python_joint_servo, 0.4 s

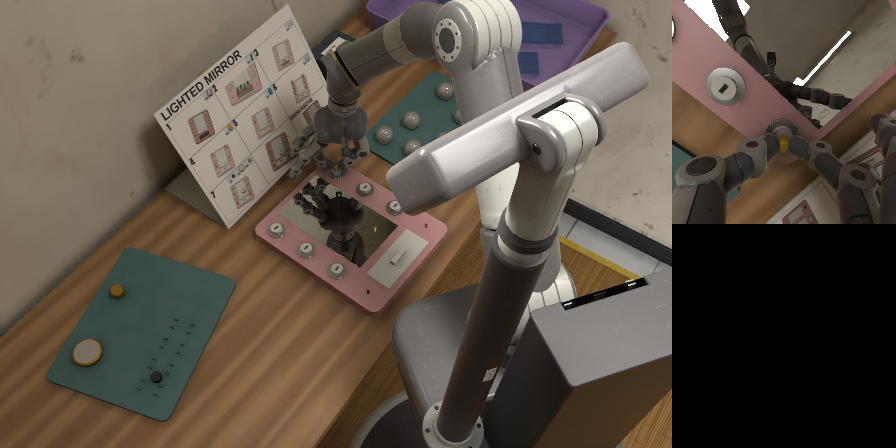R joints 4 42 17 99 -23 45 -69, 628 112 58, 3 7 -100, 26 96 8, 6, tips 0 -16 174, 30 96 176, 0 13 177, -30 95 176. Torso joints 734. Base. Camera -357 430 1270, 55 -18 -81, -31 -95 0
arm.servo_j([0.063, 0.734, 0.296, 1.723, -0.409, 0.787, -1.202])
arm.gripper.move(0.006)
arm.move_thumb(0.000, -0.016, 0.174)
arm.move_index(0.030, 0.096, 0.176)
arm.move_middle(0.000, 0.013, 0.177)
arm.move_ring(-0.030, 0.095, 0.176)
torso.move(0.734)
base.move(0.000, 0.000, 0.000)

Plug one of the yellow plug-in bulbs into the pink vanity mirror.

arm.servo_j([0.063, 0.733, 0.297, 1.721, -0.410, 0.794, -1.204])
arm.gripper.move(0.009)
arm.move_thumb(0.000, -0.019, 0.175)
arm.move_middle(0.000, 0.015, 0.177)
arm.move_ring(-0.030, 0.094, 0.176)
